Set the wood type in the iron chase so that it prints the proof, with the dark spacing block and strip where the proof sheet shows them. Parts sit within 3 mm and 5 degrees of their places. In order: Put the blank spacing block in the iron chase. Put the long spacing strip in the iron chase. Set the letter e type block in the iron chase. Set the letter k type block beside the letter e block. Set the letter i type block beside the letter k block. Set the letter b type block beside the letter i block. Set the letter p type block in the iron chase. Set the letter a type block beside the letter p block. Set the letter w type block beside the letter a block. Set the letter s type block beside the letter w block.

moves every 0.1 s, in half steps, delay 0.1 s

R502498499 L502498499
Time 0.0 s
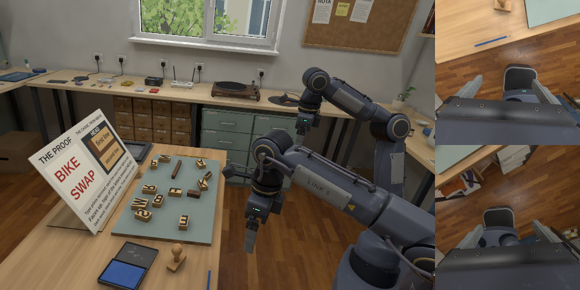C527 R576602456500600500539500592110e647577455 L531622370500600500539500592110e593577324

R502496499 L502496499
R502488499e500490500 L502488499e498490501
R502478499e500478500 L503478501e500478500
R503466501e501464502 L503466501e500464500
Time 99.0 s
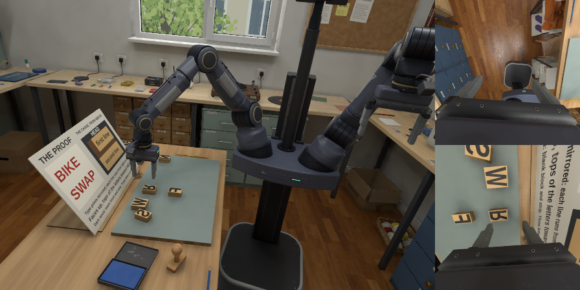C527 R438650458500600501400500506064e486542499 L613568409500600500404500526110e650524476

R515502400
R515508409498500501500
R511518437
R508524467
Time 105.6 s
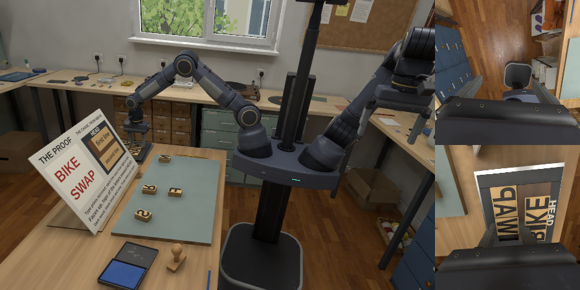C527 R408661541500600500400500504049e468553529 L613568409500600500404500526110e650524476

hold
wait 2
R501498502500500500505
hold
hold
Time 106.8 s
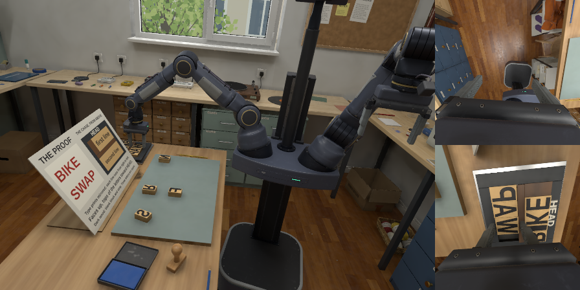C527 R408662541500600500400500504054e468554529 L613568409500600500404500526110e650524476

R505458497
R522442482500502500500
R540440462500504500510
R561458438500506500500
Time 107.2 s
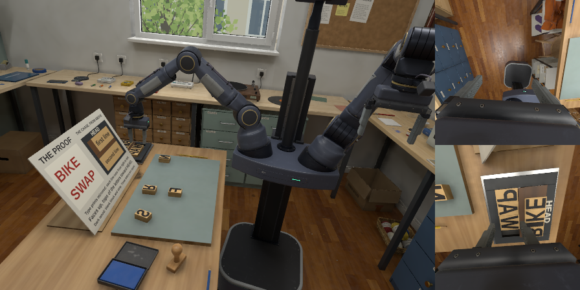C527 R411654539500600500400500505054e471549528 L613568409500600500404500526110e650524476

R573482423500506500500
R573498416499508498500
R571498408499508498500
R562498405500508500500
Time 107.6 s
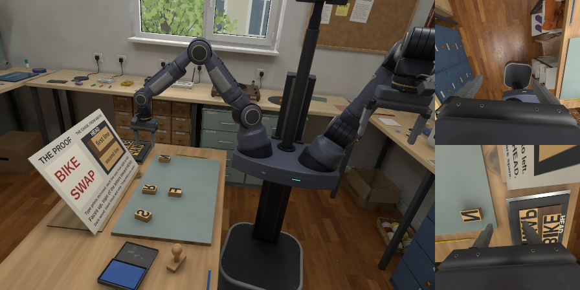C527 R423650524500600500400500509064e481539524 L613568409500600500404500526110e650524476

R552498401500508500500e525486464
R544498394500508500500
R539498390499508498500
R531498393499508498500
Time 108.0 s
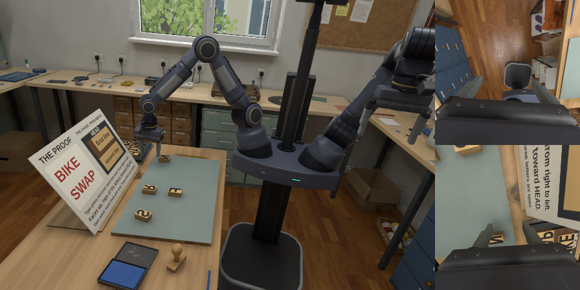C527 R434650500500600501401500516064e487536517 L613568409500600500404500526110e650524476

R526500391500508500500
R522500389498508501500
R520498385498508501500
R516498387500508500500
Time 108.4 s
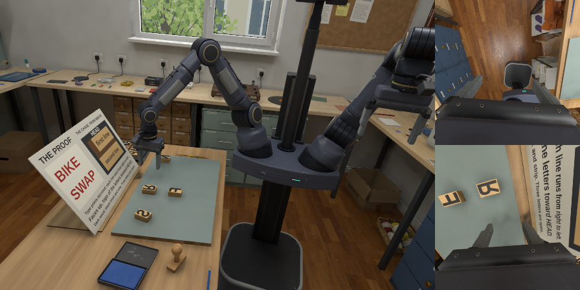C527 R439650477500600500402500522064e488537508 L613568409500600500404500526110e650524476

R515498386500508500500
R516498387498508501500
R517498389498506501500
R517498389500508500500
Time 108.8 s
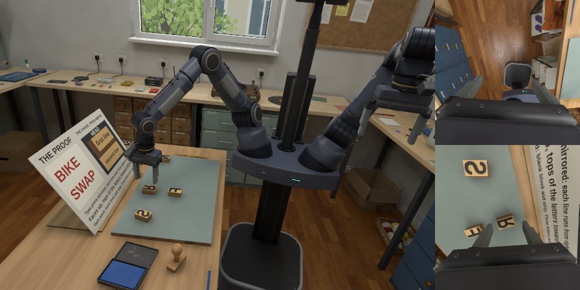C527 R442650453500600500404500527064e489542495 L613568409500600500404500526110e650524476

R521500387499508498500
R522502393498508501500
R522506405498506501500
R517516431498504501500
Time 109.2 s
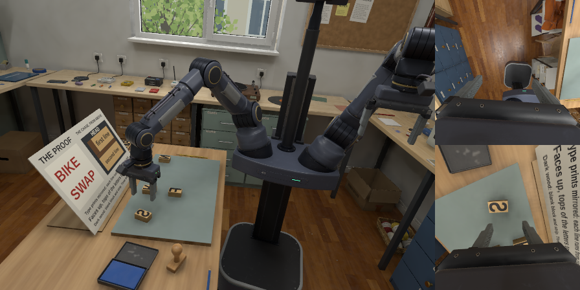C527 R445650432500600501405500532064e490551482 L613568408500600500404500526110e650524476

R509526464
R504518488
R502506499
hold
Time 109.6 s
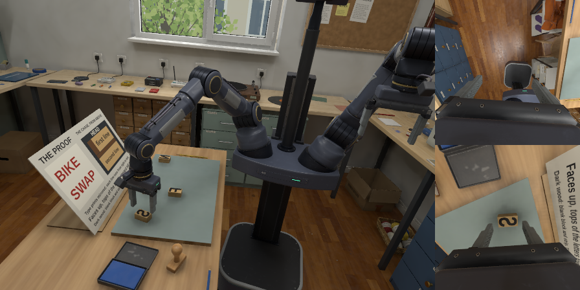C527 R447655422500600500406500534064e491557475 L613568409500600500404500526110e650524476

R501498502500500500500
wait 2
R499510503500502500500
R498522501
R500526500
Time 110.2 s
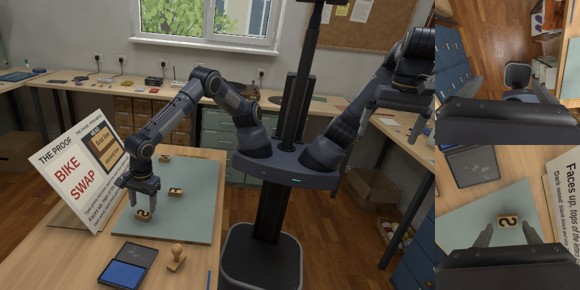C527 R447655422500600500406500535064e490558475 L613568409500600500404500526110e650524476

R501520502
R502512503
R502506503
R501502502
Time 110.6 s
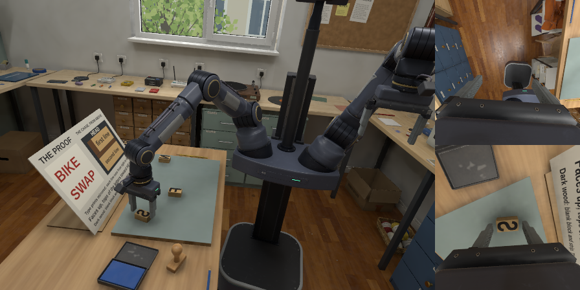C527 R447660422500600500406500535064e490560473 L613568409500600500404500526110e650524476

hold
R501498502500500500482
hold
hold
hold
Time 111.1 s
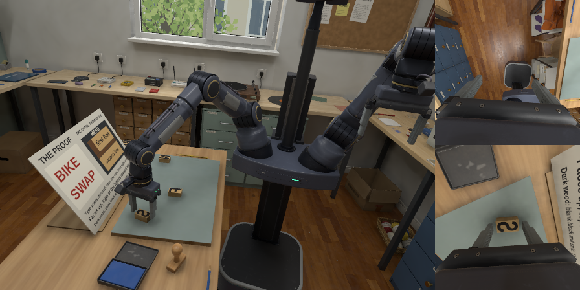C527 R447661422500600500406500535064e489560473 L613568409500600500404500526110e650524476

hold
hold
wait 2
R501480502
R500460504
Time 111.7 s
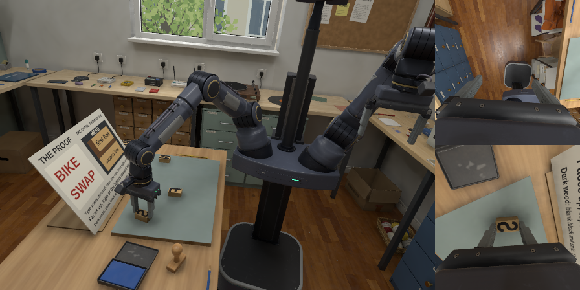C527 R447661422500600500406500535049e489560473 L613568409500600500404500526110e650524476

R496438521
R492432545500498500500
R484452575500494500500
R481478600500492500500
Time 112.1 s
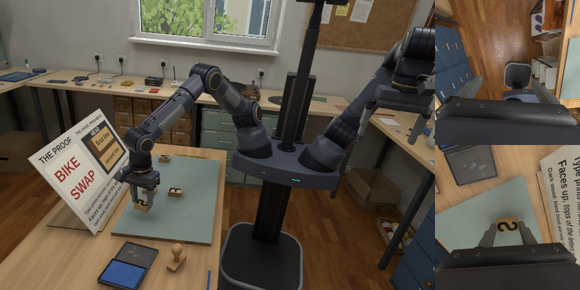C527 R446650426500600500406500534049e491553478 L613568409500600500404500526110e650524476

R477496614500492500500
R479498613500492500500e495464557
R482498614500494500500
R484498613500494500500
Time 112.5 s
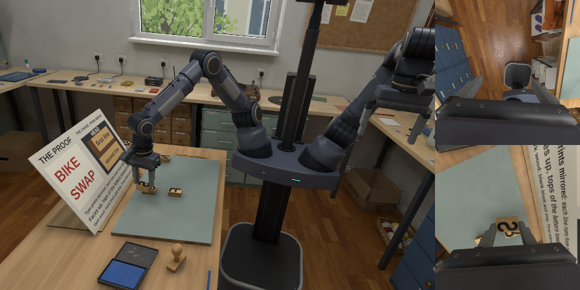C527 R442648445500600500404500530049e489544492 L613568409500600500404500526110e650524476

R484498617502492499500
R485498614502492499500
R485498614500492500500
R485498611500492500500
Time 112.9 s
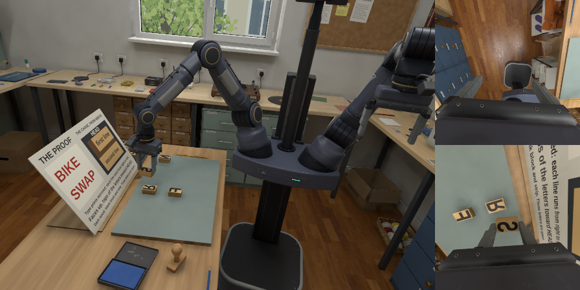C527 R439647468500600500403500524049e489538504 L613568409500600500404500526110e650524476

R482498614500492500500
R479498613500492500500
R476498615500494500500
R473498614500494500500
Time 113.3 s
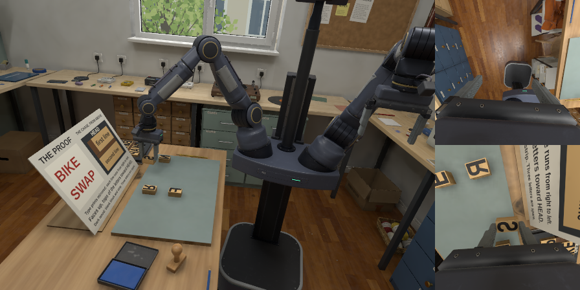C527 R435647491500600500402500519049e488535515 L613568409500600500404500526110e650524476

R470498609500492500500
R463498609503492501500
R456498606501492502500
R452498603500492500500
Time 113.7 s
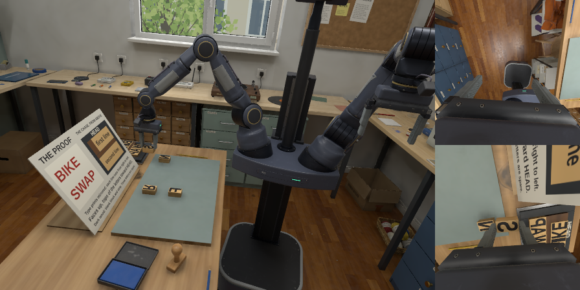C527 R428647518500600500401500513049e486536523 L613568409500600500404500526110e650524476

R447498602500492500500
R444500597501492502500
R444506590501494502500
R448514580500494500500
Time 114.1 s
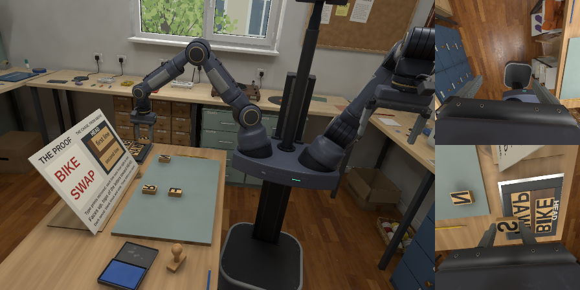C527 R417648539500600500400500507049e479542528 L613568409500600500404500526110e650524476

R465524554
R486532527501498502500
R498522508
hold
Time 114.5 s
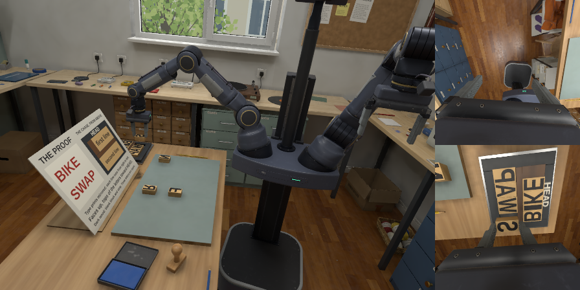C527 R409653551501600500400501504049e471550532 L613568409500600500404500526110e650524476

hold
hold
R503506501
R503514501
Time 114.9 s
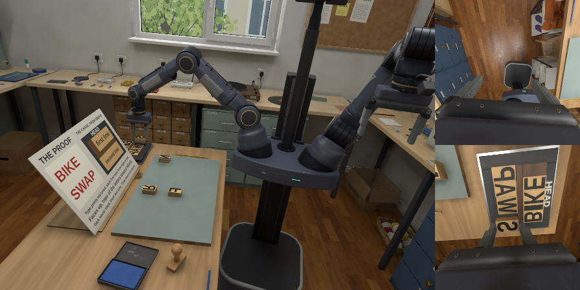C527 R409654551500600500400500504049e471550532 L613568409500600500404500526110e650524476

R503518501
R501516502
R500512500
R498508497
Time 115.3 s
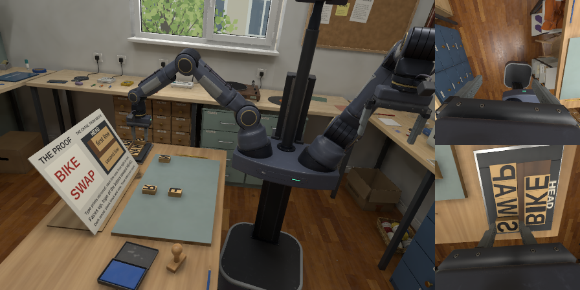C527 R409658551500600500400500504049e469552532 L613568409500600500404500526110e650524476

R498504497
R499502498
R501504502
R503508501
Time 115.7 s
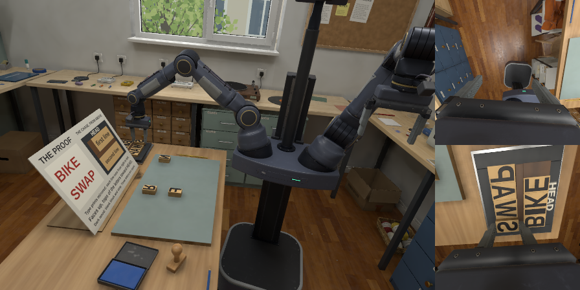C527 R408659550500600500400500504049e469553532 L613568409500600500404500526110e650524476

R504510502
R504510502
R502506503
R501504502
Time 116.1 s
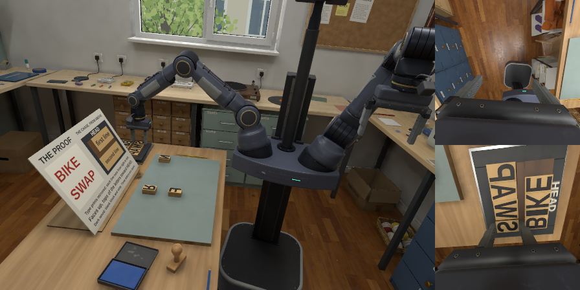C527 R409662550500600500400500504049e468554532 L613568409500600500404500526110e650524476

hold
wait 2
R503498501498500501505
hold
hold
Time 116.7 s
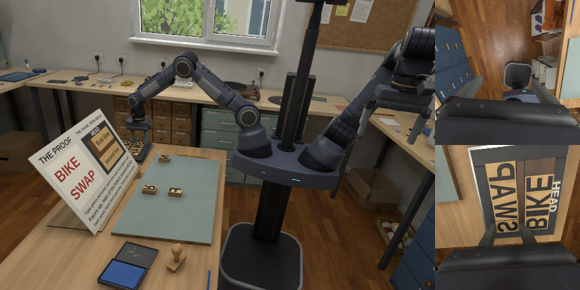C527 R409662550500600500400500504049e467555532 L613568409500600500404500526110e650524476

hold
hold
hold
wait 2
R503482501
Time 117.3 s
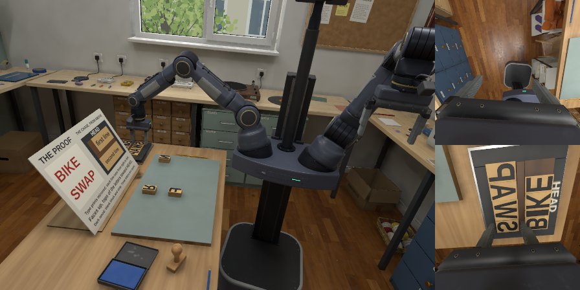C527 R409662550500600500400500504054e467555532 L613568409500600500404500526110e650524476

R504462502500500500540
R512440500500500500540
R523426500500500500540
R548424499500500500540
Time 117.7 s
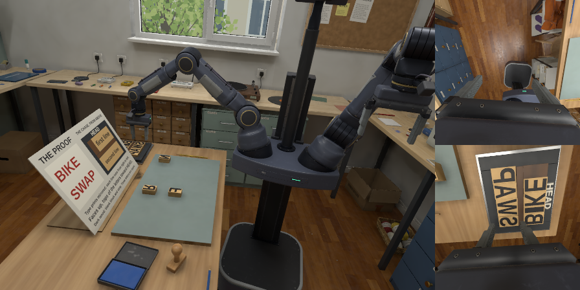C527 R409655550500600500400500504054e470551532 L613568409500600500404500526110e650524476

R571432497500500500540
R584438496500500500540
R588442496500500500532
R586446495
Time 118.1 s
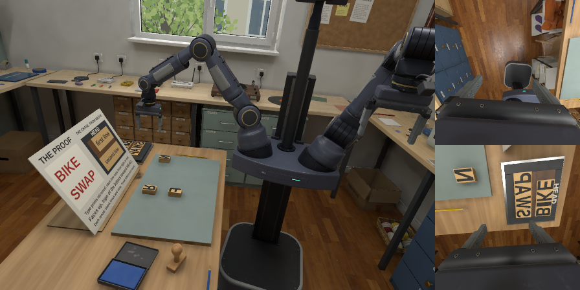C527 R424640549499600500400499504094e484537532 L613568409500600500404500526110e650524476

R579450495
R563460497
R544474499
R523486500
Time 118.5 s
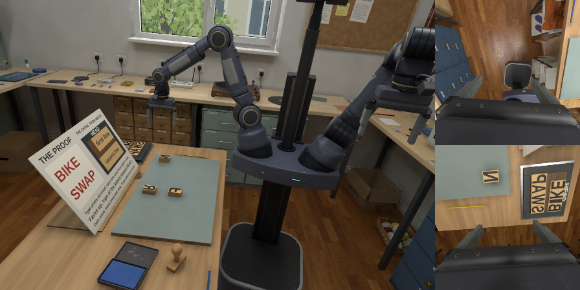C527 R439630547499600500400499504110e500527535 L613568409500600500404500526110e650524476

hold
hold
hold
hold
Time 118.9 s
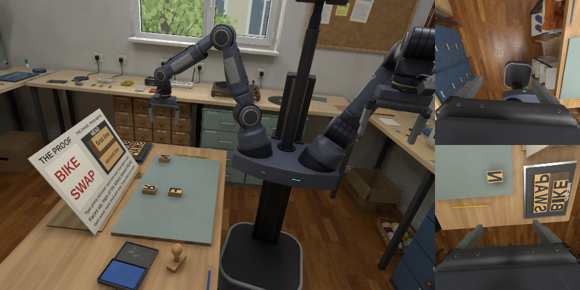C527 R440629547500600500400500504110e503526535 L613568409500600500404500526110e650524476

hold
hold
hold
hold
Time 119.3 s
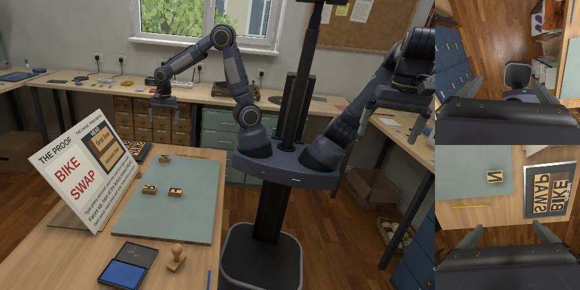C527 R440629547500600500400500504110e503526535 L613568409500600500404500526110e650524476

hold
hold
hold
hold
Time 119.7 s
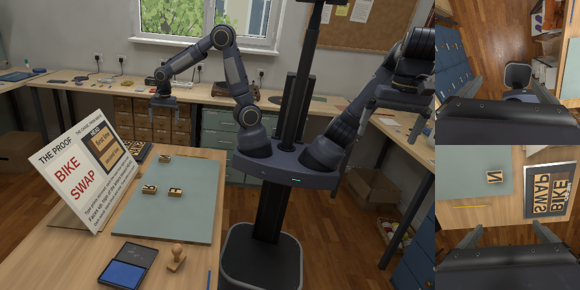C527 R440629547500600500400500504110e503526535 L613568409500600500404500526110e650524476

done
